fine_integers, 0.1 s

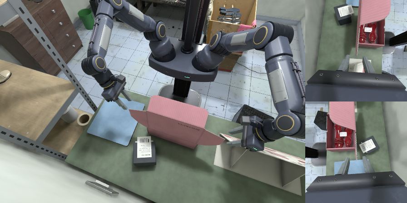R 582 -151 311, 7 47 -88, 100 2 9, 40. L 590 316 307, 0 -41 -91, -100 1 0, 40. Base. Camera 880 119 933, -47 -22 -85, -35 94 -5
58176,-15074,31086,-19351,-20259,-5740,4031,59031,31614,30682,19802,-19961,4236,4031,0,0,0

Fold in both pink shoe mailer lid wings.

58784,-15554,30746,-19902,-19866,-4435,4031,59019,31604,30696,19795,-19957,4236,4031,7,9,1
